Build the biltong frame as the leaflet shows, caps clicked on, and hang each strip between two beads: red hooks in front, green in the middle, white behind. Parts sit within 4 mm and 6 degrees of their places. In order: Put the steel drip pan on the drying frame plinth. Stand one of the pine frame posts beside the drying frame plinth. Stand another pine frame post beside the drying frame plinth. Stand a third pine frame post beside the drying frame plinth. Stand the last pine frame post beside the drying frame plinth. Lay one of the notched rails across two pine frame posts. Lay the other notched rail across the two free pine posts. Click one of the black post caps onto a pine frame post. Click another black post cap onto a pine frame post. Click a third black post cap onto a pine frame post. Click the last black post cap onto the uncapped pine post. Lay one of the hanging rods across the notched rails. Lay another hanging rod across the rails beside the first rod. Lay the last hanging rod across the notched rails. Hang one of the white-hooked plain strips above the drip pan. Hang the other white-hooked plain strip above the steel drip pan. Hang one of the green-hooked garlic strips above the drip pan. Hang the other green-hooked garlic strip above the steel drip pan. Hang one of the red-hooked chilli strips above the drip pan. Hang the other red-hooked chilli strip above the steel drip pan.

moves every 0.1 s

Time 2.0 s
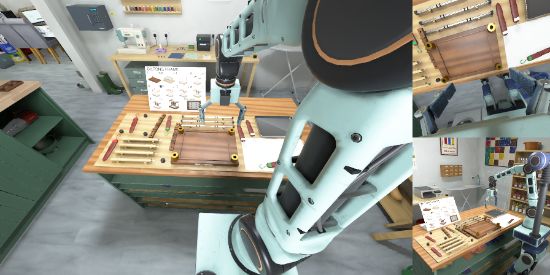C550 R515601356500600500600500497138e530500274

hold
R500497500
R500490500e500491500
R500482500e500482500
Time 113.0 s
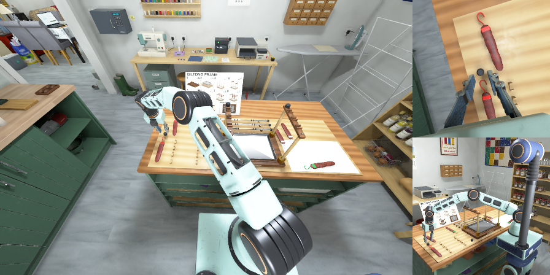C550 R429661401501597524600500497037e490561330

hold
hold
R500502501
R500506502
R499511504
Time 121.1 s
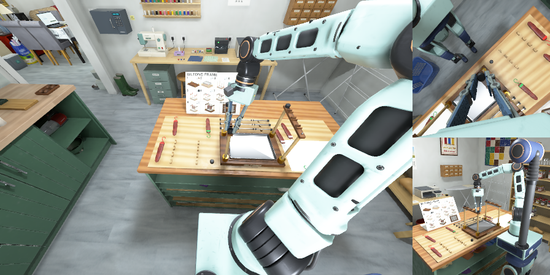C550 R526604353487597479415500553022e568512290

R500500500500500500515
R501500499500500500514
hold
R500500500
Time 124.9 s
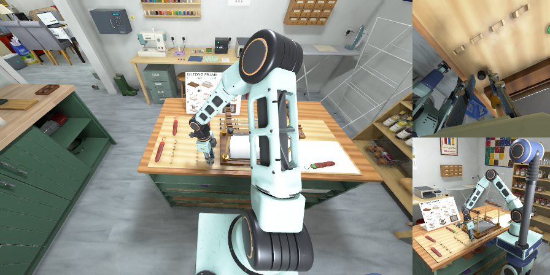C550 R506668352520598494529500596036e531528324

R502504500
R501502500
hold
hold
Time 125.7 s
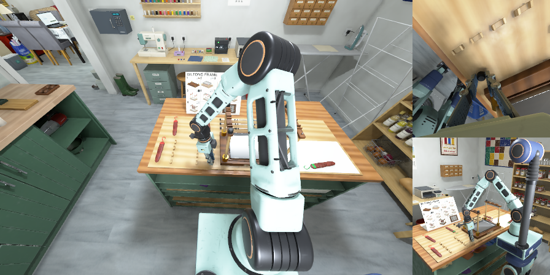C550 R507669352520598494529500596023e531529324

hold
hold
hold
hold
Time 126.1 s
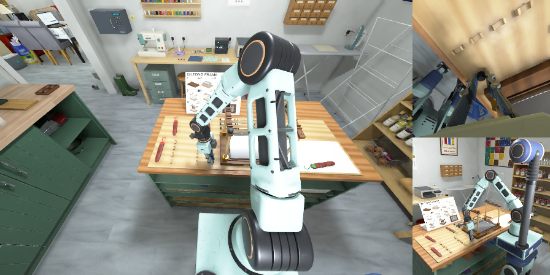C550 R506669352520598494529500596022e531529324

R500496500
R500491500500501500500
R500481501502503498500
R499471502503505494500
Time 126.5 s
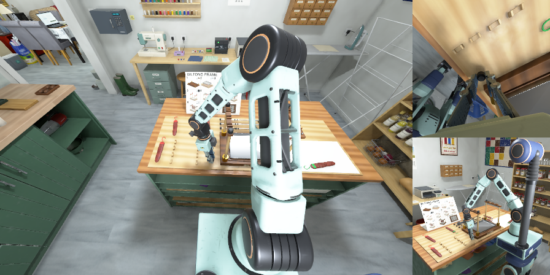C550 R506663352522597495532497595022e531526321

R495459504506508491500
R493450508508512488500
R493444510510515487500
R493442512511516488500e486486479
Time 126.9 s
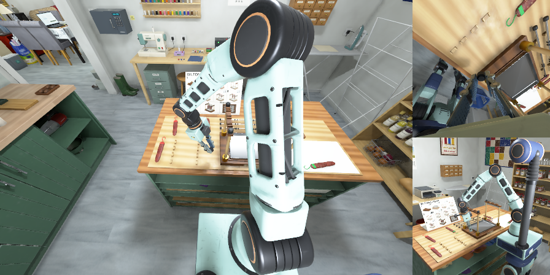C550 R504641356538593503547479586022e524517310

R496441513511517490500
R501442513510518492500
R509443512510518494500
R517447510509518497500
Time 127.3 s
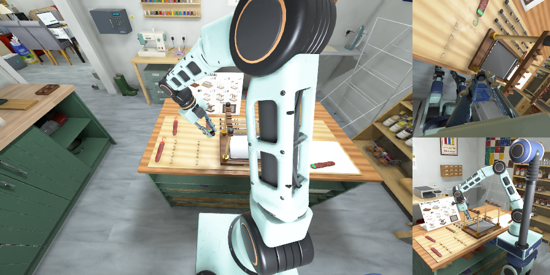C550 R505616361547588505564461566022e522511301

R528451508508518500500
R537456505507517502500
R546464502505516504500
R551470499504516506500
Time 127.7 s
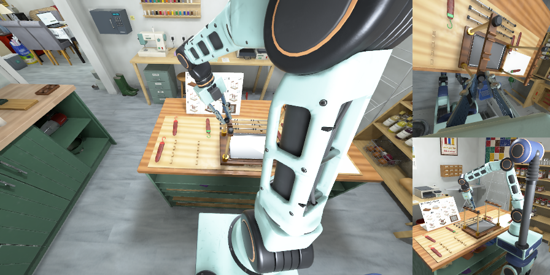C550 R522597363544590502581460544022e529505290

R555477497502515507500
R557482496501513508500
R558488495500512508500
R559493494499511508500
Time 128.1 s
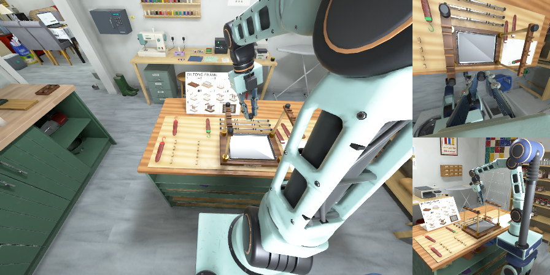C550 R548590361531595495592471526022e536502280

R559497494498511508500
R559499493498510508500
R560503493497510508500
R560506493497509508500
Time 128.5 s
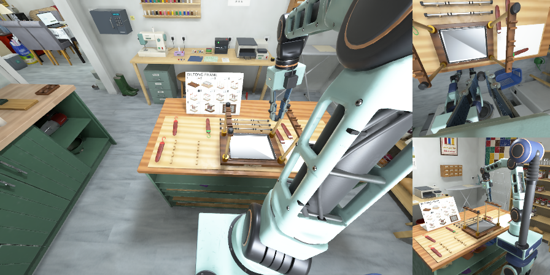C550 R574591358517598487598485511022e543503282

R559510494497508508500
R556512494496508507500
R550513495496508506500
R540513496497506506500
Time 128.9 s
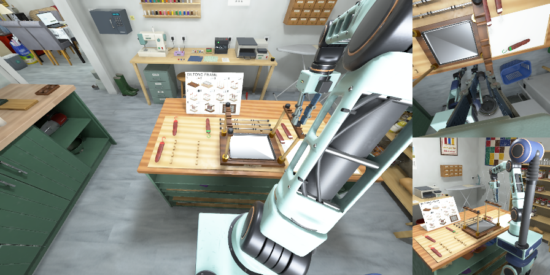C550 R598596356503598480600497500022e554508292

R527510498498504504500
R516506499499503502500
R507503499
hold
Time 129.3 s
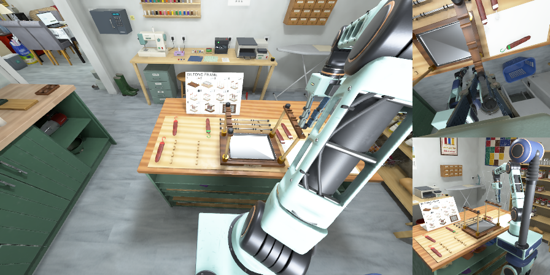C550 R604598355499598479600500497022e560512297

hold
hold
hold
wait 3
R500501499
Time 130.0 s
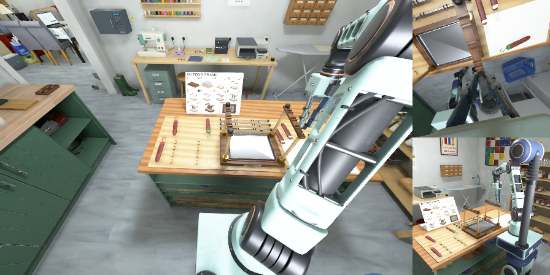C550 R604598355499598479600500497022e560512296

R500502497
R500502496
R499502495
R499502495
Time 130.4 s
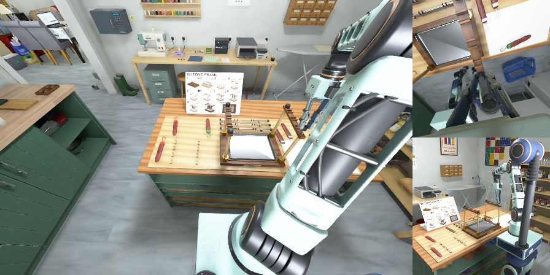C550 R604599353499598479600500497022e560511295

R500502495
R500503495
R499504495
R499504497
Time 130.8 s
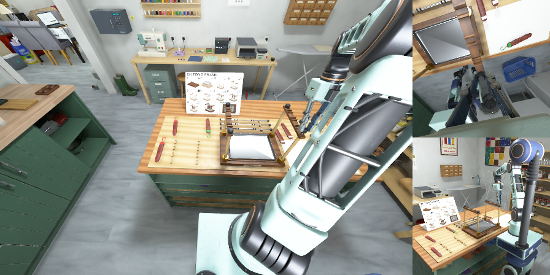C550 R603601351499598479600500497022e559510294

R500504498
R500505499
R500505500
R500505500
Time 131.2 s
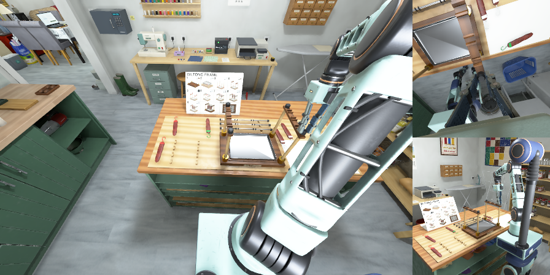C550 R604603351499598479600500497022e559510294

R500505500
R500505500
R500505500
R500505500
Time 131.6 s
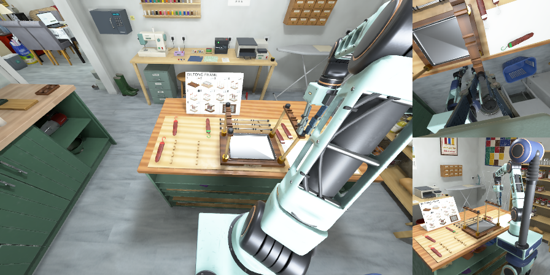C550 R604604351500598479600500497022e560511295

R500507500
R500500500
hold
hold
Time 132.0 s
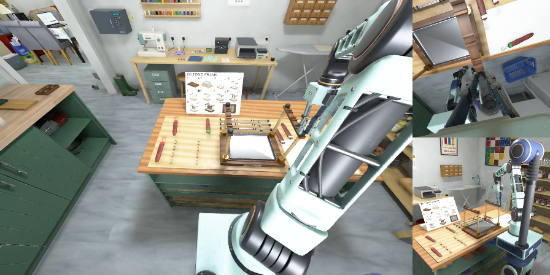C550 R604604351499598479600500497022e559510294

hold
hold
hold
R500500500500500500514
hold
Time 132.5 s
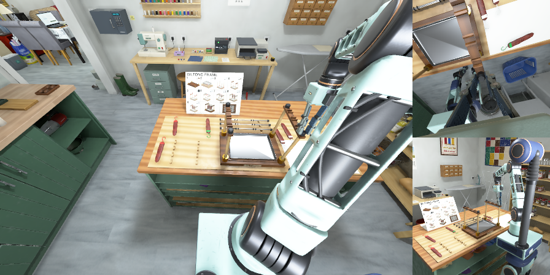C550 R604604351500598479600500497025e559510294

hold
hold
R500500501
R500497501
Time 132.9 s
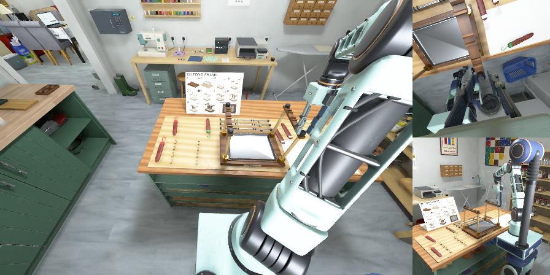C550 R604604351500598479600500497036e559511294

R499492503
R496488508499503499500
R491488515499506496494
R484493525499510493500
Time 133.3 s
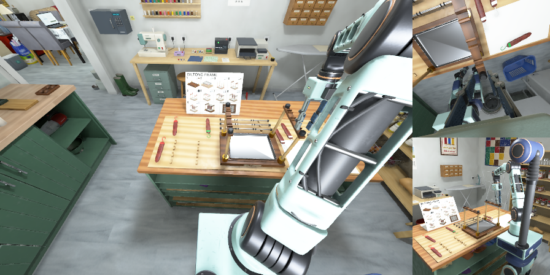C550 R602600355501598478600497492035e558511296

R477500533499516490492
R473512540500521488500
R471522544502525487500
R471530544506527488500
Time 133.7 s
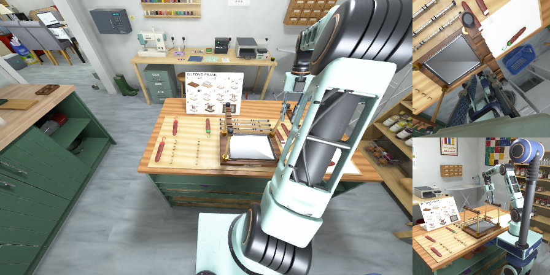C550 R590604371511597477591481463027e553516308

R474534544508527489497
R477538543510527492500
R479541543512527494500
R482542542514526497500
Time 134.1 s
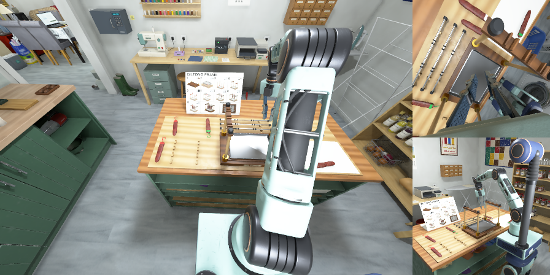C550 R579621390515598484565478427024e547526321

R484542542515524499500
R485543542515523502500
R486544542515523504500
R489545541516522505500
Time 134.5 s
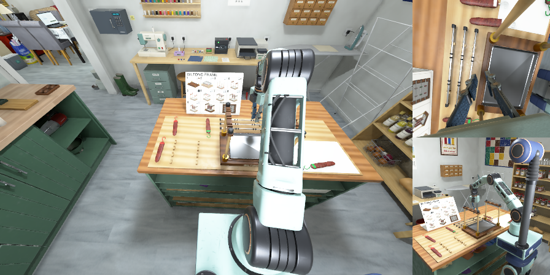C550 R572640409510599499534496406024e545537330

R490545539516521507500
R493540532514519507500
R496535524513517507500
R498524516510512506500
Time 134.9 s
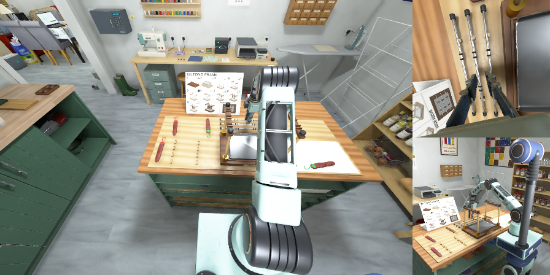C550 R568658423503599517505517401024e546548336

R500514508507507504500
R502506503504504502500
hold
hold
